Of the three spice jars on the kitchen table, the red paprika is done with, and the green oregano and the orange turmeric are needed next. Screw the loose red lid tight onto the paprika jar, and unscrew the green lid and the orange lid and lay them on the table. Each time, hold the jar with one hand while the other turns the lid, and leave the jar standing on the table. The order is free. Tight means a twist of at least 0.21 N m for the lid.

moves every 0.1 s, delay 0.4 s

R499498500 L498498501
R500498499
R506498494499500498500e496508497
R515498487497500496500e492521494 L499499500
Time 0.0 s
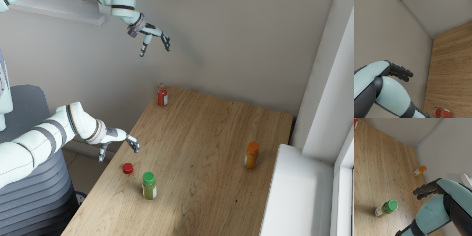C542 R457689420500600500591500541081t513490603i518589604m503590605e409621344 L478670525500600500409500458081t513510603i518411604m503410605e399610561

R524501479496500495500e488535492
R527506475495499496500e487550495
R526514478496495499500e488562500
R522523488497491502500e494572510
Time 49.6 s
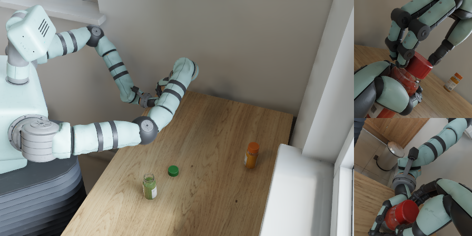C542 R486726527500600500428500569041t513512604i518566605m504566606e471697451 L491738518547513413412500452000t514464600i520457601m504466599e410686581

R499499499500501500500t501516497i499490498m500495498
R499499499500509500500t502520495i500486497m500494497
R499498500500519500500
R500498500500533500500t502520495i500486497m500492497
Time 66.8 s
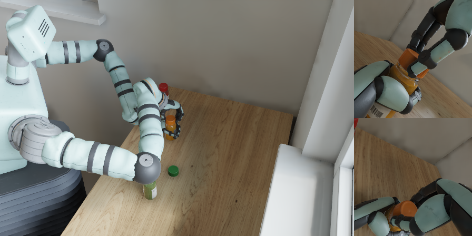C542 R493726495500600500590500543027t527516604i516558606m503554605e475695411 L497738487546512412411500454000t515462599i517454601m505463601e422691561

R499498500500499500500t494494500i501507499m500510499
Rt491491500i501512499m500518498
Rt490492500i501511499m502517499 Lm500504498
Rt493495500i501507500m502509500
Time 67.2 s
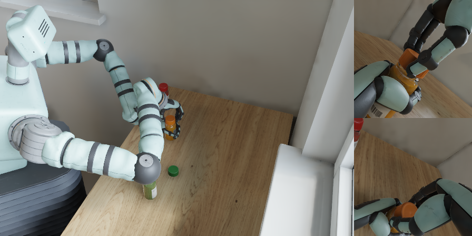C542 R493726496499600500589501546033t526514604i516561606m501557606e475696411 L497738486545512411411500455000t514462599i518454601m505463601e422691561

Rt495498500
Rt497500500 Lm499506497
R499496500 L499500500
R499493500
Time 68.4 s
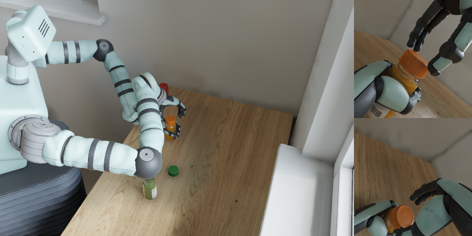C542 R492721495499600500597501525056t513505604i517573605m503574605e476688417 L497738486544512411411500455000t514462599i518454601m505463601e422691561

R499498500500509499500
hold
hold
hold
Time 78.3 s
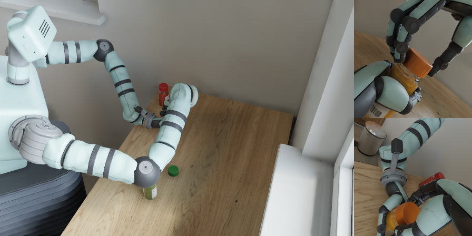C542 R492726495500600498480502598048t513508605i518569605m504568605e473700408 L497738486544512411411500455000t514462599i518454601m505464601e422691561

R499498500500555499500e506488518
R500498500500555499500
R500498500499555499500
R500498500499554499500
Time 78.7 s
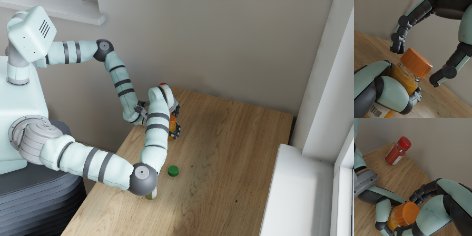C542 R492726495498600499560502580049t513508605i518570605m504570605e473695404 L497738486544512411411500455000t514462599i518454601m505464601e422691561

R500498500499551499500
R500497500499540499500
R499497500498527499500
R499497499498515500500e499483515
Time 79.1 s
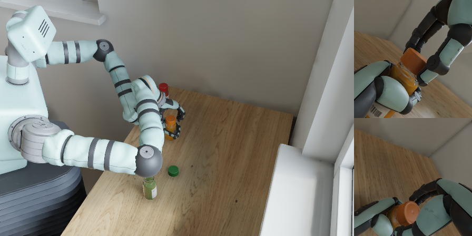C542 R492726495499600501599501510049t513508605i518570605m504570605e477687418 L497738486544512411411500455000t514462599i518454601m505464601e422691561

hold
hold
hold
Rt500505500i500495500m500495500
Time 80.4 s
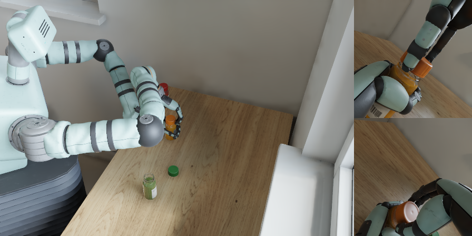C542 R492725495499600500594501467035t513514605i518562606m504562605e477675429 L497738486544512411411500455000t514462599i517454601m505464601e422691561

R498498500501468500500m500495498
R498498500501456500500t500514498i499491498m500495499
R498498500500450500500t500515497i499489498m500494499
R498498500500448500500t501517496i499488497
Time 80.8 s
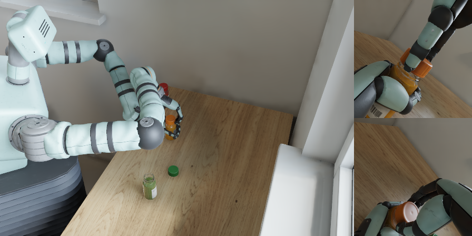C542 R493725495499600500598501481033t513516604i518561605m503561605e477679425 L497738486544512411411500455000t514462599i517455600m505464601e422691561

R498499501501447500500t501519496i500487497m501493498
R498499501501447500500
R498498500501447500500
R499498500501447501500t500519495
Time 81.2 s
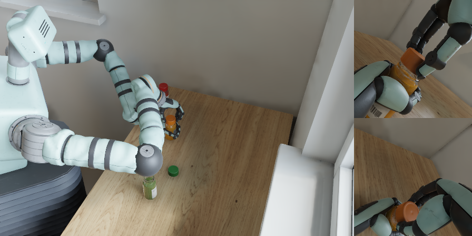C542 R492725495499600499587501550032t513516604i517561605m503561605e475691410 L497738486545512411411500455000t514462599i517455600m505464601e422691561

R499498500500448501500
R498498500500448500500e503511522
R498498500500447500500
R498498500500448500500
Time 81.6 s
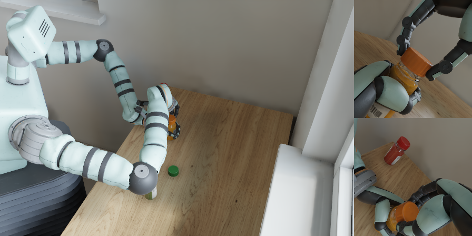C542 R492725495500600499524501597032t513516605i518560605m504561605e473697403 L497738486545512411411500455000t514462599i517455600m505464601e422691561

R498497500500456500500
R499496500499465499500
R499496501499479499500
R499496501499491499500
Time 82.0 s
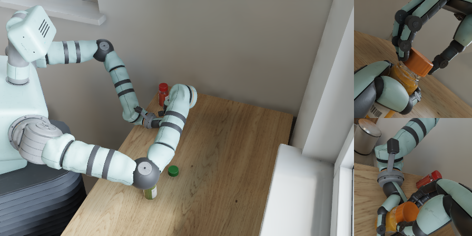C542 R492725495500600500457500590032t513516604i518560605m504561605e474699410 L497738486545512411411500455000t514462599i517455600m505464601e422691561

hold
R499498499t503520495
hold
hold
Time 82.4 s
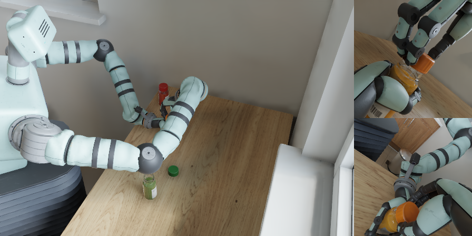C542 R492724495500600500422500563032t512516604i518560605m504561605e476696422 L497738486544512411411500455000t514462599i517455600m505464601e422691561

R499493500500501500500 Lt499482490i500509496
R501487500500503500500 L498499500t499493497i500503499m500502499
R508483500500509500500 L498498500t500501500i500499500m500499500
R518482500500517500500 L499497500t500501500m500498500
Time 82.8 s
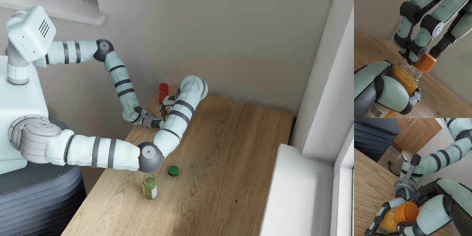C542 R492724495501600500422501562032t513516604i518560605m504561605e476696422 L497738486544512411411500455000t514462599i517455600m505464601e422691561

R530487499500527500500 Lt499501500i500498500m500498500
R540496499500535500500 Lt499501500i500498501m500497501
R546510498500540500500 Lt499507502i500492503m501488503
R547522498500543499500 Lt498518504i500480504m501475504
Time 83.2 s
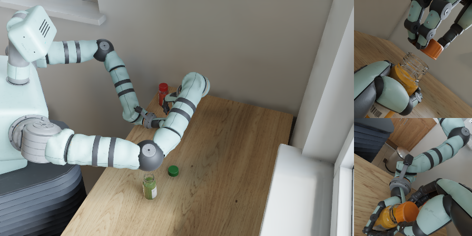C542 R496718495500600500432500573032t513516604i518560605m504561605e476692421 L497738486544512411411500455000t515465600i517453601m505463600e422691561

R545532499500543498500 Lt498528503i500470502m501474503
R542538499500542499500 Lt499535500i500471500m499473502
R536540499500538499500 Lt500521500i500483500m499481501
R530538499500531498500 Lt500508500i500496500
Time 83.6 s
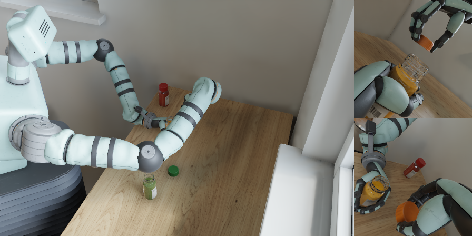C542 R516721494499600499483501599032t513516604i518560605m504561605e476693418 L497738486544512411411500455011t513472602i517444604m505453603e422691561

R520533499500521498500 Lt500498501i500504501m499495500
R510526500500513498500 Li500505501m499498500
R503516499 Li500504500
R500508500
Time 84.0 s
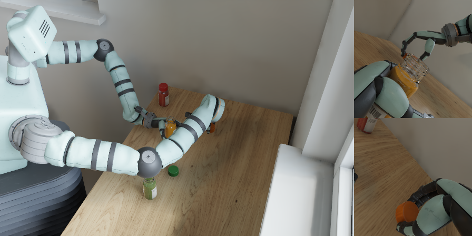C542 R533738494498600499538501593032t513516604i518560605m504561605e475699420 L497738486544512411411500455068t513501604i517417605m505425605e422691561

hold
R498500500
R498499500
hold
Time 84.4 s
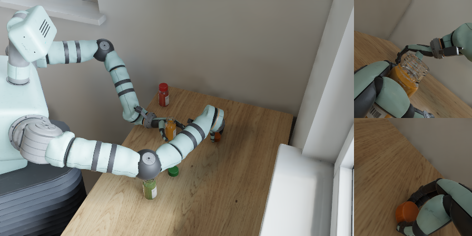C542 R536746493499600500548501588032t513516604i518560605m504561605e474702421 L497738486544512411411500455063t512498604i517422605m504424605e422691561

Rt502515497i499490498m500495499 L498498501
Rt501505499i499497499m500498499 L497498504
Rt500499500i500501500m500501500 L495497508
R498498500t500499500i500501500 L489496518
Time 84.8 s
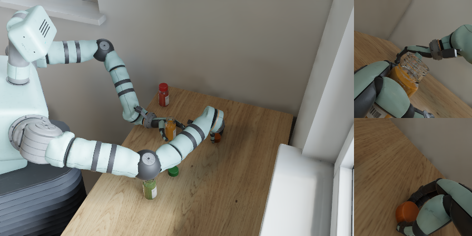C542 R536747493500600500548501588032t513516604i518560605m504561605e474703421 L497738486544512411411500455063t512498604i517423605m504423605e422691561

Rt500499500i500502500m500502500 L484495527
R498498501500499500500t500498500i500502500m500503500 L482494533e485492527
R498497501t500495500i500507500m500506500 L482494534e484491526
R498495500t500493500i500510500m500508500 L485495526
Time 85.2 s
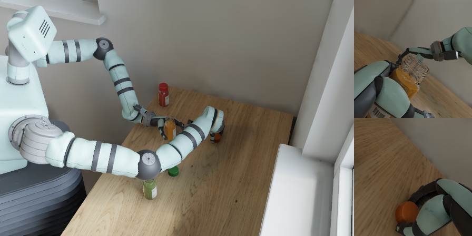C542 R536747493500600500548501588035t513514604i518561605m504562605e474703421 L495737490545512411411500455063t512498604i517423605m504423605e420690565

R499492499t500495500i500507500m500506500 L490496517
R499487499t500498500 L495497508
R498484500
R494484500500504500500i499500500
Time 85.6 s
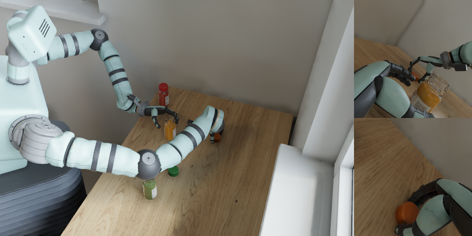C542 R536747494499600500547501588045t513510604i518568605m504567605e474703421 L488736504545512411411500455063t512498604i517423605m504423605e413686576

R489483500500509500500
R480475500500516500500
R471467500500524500500
R462460501500531500500 L498498500
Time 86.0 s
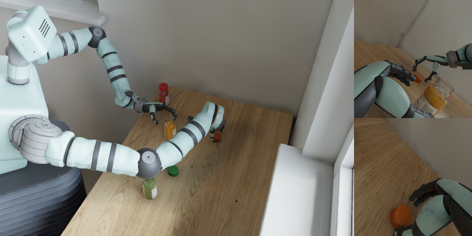C542 R535741494500600500550500587050t513508604i518571605m504570605e475700419 L487735506544512411411500455063t512498604i517423605m504423605e412686578

R455458502500536501500
R450463502499538501500
R448470502499538501500
R451481502499535501500
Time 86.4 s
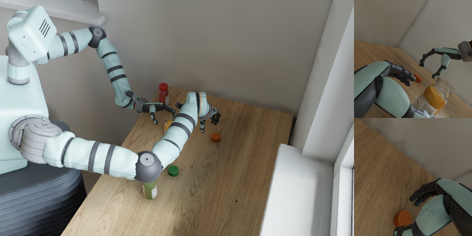C542 R523728494500600500576500565050t513508604i517571605m504570605e475692411 L487735506544512411411500455063t512498604i517423605m504423605e412686578

R456492502499531501500
R467499501499523500500
R480501500499515500500
R490500500499507501500
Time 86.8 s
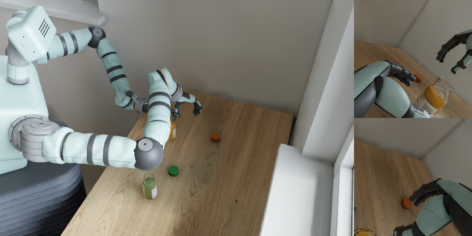C542 R502716495500600501599500515050t513508604i517571605m504571605e476679416 L487735506544512411411500455063t512498604i517423605m504423605e412686578

R496499500
hold
hold
R499503501t500503500i500497500m500497500
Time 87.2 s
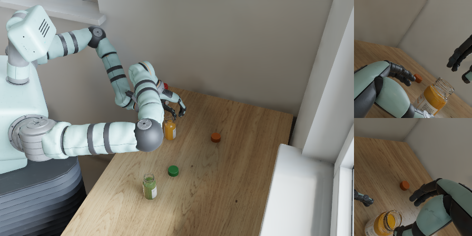C542 R493717495500600501599500490050t513508604i517571605m504571605e476672422 L487735506544512411411500455063t512498604i517423605m504423605e412686578

R498509502t500505500i500495500m500495500
R498516502t500505500
R498520502t500505500i500495500m500495500
R498516501t500504500i500495500m500495500
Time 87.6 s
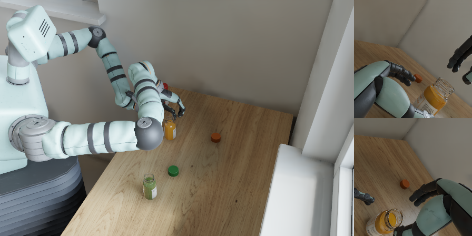C542 R493718495499600500600501490050t513508604i517570605m504570605e477673423 L487735506544512411411500455063t512498604i517423605m504423605e412686578

R499509499t500504500i500495500m500495500
R499503499t500504500i500495500m500495500
R498500500t500504500i500495500m500495500
Rt500504500i500495500m500495500
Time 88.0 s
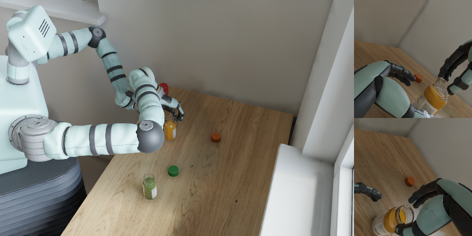C542 R492726496499600500600501490038t513514604i517564605m504564605e477677424 L487735506544512411411500455063t512498604i517423605m504423605e412686578

Rt500499500i500494500m500495500
Ri501500500m500495500
Rt500508499i500496499m500499500
Rt501518496i500492497m500498498
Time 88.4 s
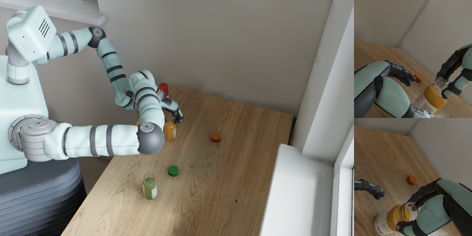C542 R492727496499600500600501490029t513517605i517559606m504558605e477678424 L487735506544512411411500455063t512498604i517423605m504423605e412686578

Ri500491497
Rt501515497
Rt501515497i499489498m500495499
hold
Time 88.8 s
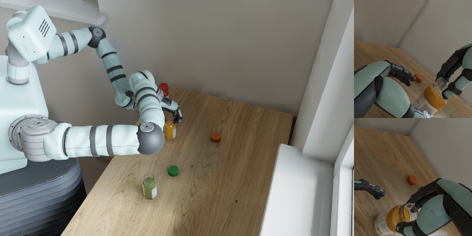C542 R492727496499600500600501490027t513517605i518558605m504557605e477678424 L487735506544512411411500455063t512498604i517423605m504423605e412686578

hold
R501494499
R504491497
R511488494500499500500
R520487489500498500500
R531489484500496500500t502517496i500488496
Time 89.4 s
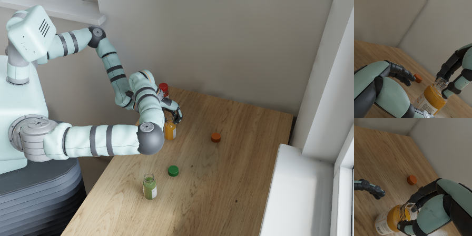C542 R492727496499600500600501490026t513518604i518557606m503557605e477678424 L487735506544512411411500455063t512498604i517423605m504423605e412686578

R540492480500495500500t502519495i499487496m500494498
R546495477500495499500t502521494i499486495m501493497
R549498475500495499500
R550499474500495499500
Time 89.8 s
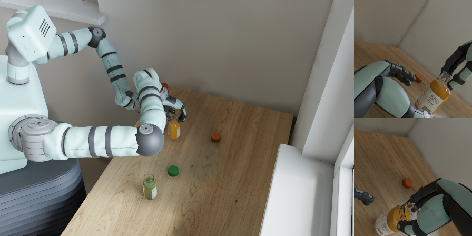C542 R499722492499600500600501492026t513518604i518557606m503557605e477678417 L487735506544512411411500455063t512498604i517423605m504423605e412686578

R551498474501495499500m500494498
R551498475501494499500
R550498475500494499500
R550498475500495499500
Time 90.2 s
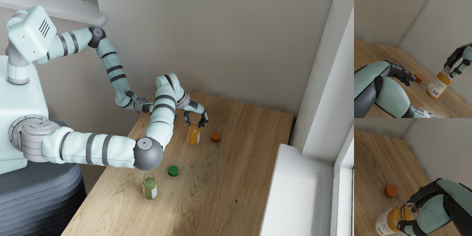C542 R520722482498600500600502500026t513518604i518557605m504556605e475682409 L487735506544512411411500455063t512498604i517423605m504423605e412686578

R549499476500495498500
R544502479500495498500
R537505482501496498500
R526507487501497498500
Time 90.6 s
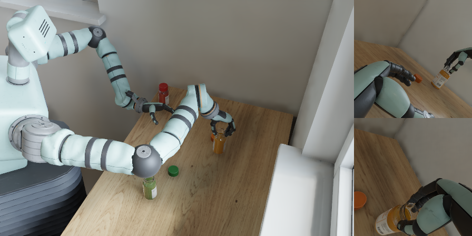C542 R543722471498600500600502509026t513518604i518557605m503557605e475684409 L487735506544512411411500455063t512498604i517423605m504423605e412686578

R516508492
R506506496
R500503499499500499500
R498501501
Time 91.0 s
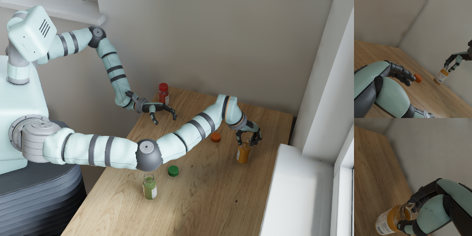C542 R562724462498600500599501516026t513518604i518557605m503557605e477686418 L487735506544512411411500455063t512498604i517423605m504423605e412686578

hold
hold
hold
Rt501511498i500493498m500497499 L498495499
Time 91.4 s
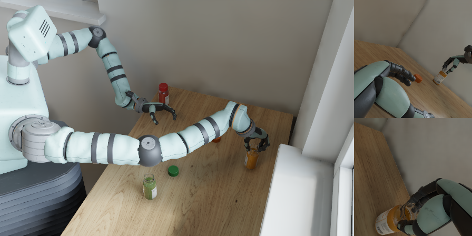C542 R565727460499600500599501517026t513518604i518557605m503557605e477687421 L487735506544512411411500455063t512498604i517423605m504423605e412686578

Rt500501500i500500501m500499500 L496490498
R497499500500499500500t500499500i500501500m500501500 L493484497
Rt500499500i500502500m500502500 L491479497
Rt500498500m500503500 L489476496
R498498500t500498500i500503500m500503500 L489474495
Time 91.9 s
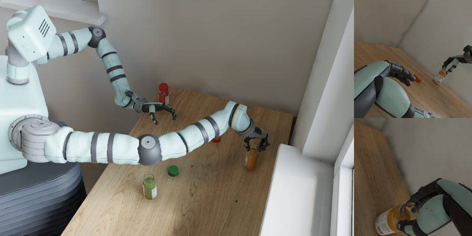C542 R565727460500600500599500517026t513518604i518557605m503557605e477687421 L486734506544512411411500455063t512498604i517423605m504423605e412685578

R498492500500499500500t500492500i500509500m500510500 L488474495e498479501
R497486500t500488500i500514500m501514500 L488474495
R494477499m501513500 L489475495
R491469499t500494500i500508500 L490478496
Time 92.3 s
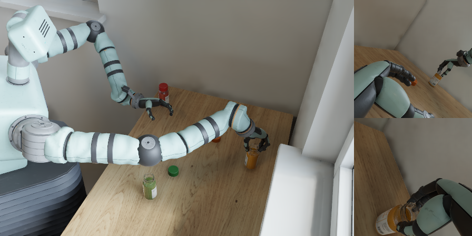C542 R565727460499600499598501517031t512516605i518560605m503559605e477687421 L482726504545512411411500455063t512498604i517423605m504423605e410677580

R483466496 L492483497
R474467495e497487474 L495488498
R469470493 L497493498
R468473492
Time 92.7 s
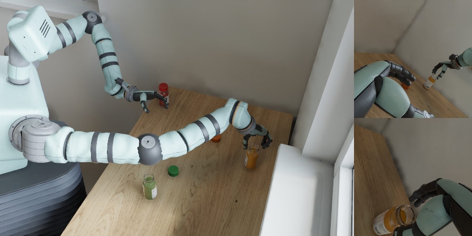C542 R564721460499600499598501518055t512505605i518573606m503573605e477683418 L478715502545512411411500455063t512498604i517423605m504423605e409668581

R475479494
R483486497 L499499501
R491492499
hold
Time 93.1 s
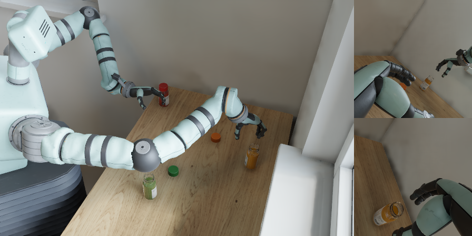C542 R554707458500600499598500518058t512504605i518575606m504574605e474678404 L476711501544512411411500455063t512498604i517423605m504423605e408666581

hold
hold
hold
hold
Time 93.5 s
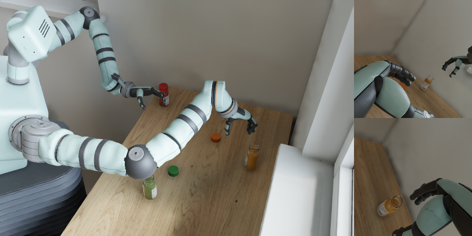C542 R548703456500600499598500518058t512504605i518575606m504574605e473676401 L477712501544512411411500455063t512498604i517423605m504423605e408666581

hold
hold
hold
hold
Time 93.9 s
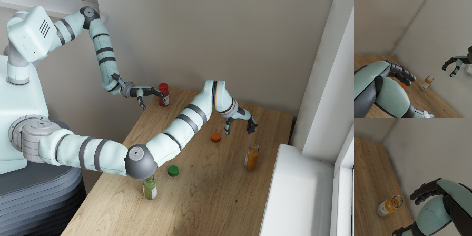C542 R548703456499600500598501518058t512504605i518575606m504574605e473676401 L477712501544512411411500455063t512498604i517423605m504423605e408666581

hold
hold
hold
hold
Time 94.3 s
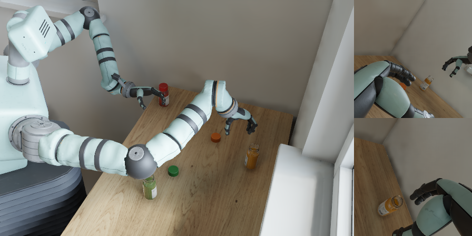C542 R548703456499600500598501518058t512504605i518575606m504574605e473676401 L477712501544512411411500455063t512498604i517423605m504423605e408666581

done
